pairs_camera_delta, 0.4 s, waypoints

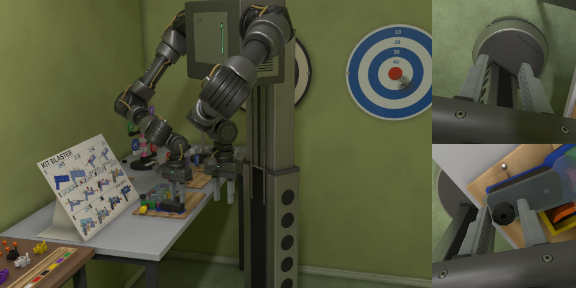R -140 199 1832, 2 97 25, -79 -14 60, 33. L 23 162 1498, 3 97 25, -83 -12 54, 37. Base. Camera 716, -3 -97 -25

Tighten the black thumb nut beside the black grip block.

R: position x=+1 y=+0 z=+0 rotation rx=-1.0 ry=-45.4 rz=-11.8 | L: position x=+0 y=+0 z=+0 | base forward=+0 left=+0 turn_left=+0.0
